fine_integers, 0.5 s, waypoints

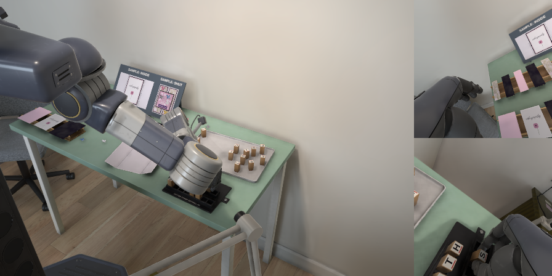R 299 -439 33, -1 0 -100, -29 -96 0, 4, tips 15 33 124, 16 59 125, 7 45 63, -11 43 56, -22 42 51. L 455 329 321, 0 0 -100, -100 0 0, 96, tips 15 12 123, 21 -106 124, 4 -106 125, -13 -107 122, -28 -104 102. Base. Camera -504 -684 801, 78 25 -57, 30 -95 0
29902,-43925,3281,31069,-4654,-120,385,1519,3294,12400,1597,5877,12513,690,4480,6316,-1056,4304,5555,-2209,4184,5090,45471,32913,32146,22204,-22196,-9,9600,1507,1204,12307,2107,-10567,12423,400,-10621,12530,-1251,-10688,12155,-2812,-10438,10221,0,0,0

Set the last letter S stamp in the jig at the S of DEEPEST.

29907,-43933,3293,31070,-4645,-119,896,1507,2874,12435,1546,6301,12568,687,4486,6315,-1077,4339,5531,-2163,4179,5089,45462,32883,32156,22208,-22201,1,9600,1507,1204,12307,2107,-10567,12423,400,-10621,12530,-1251,-10688,12155,-2812,-10438,10221,-2,4,1
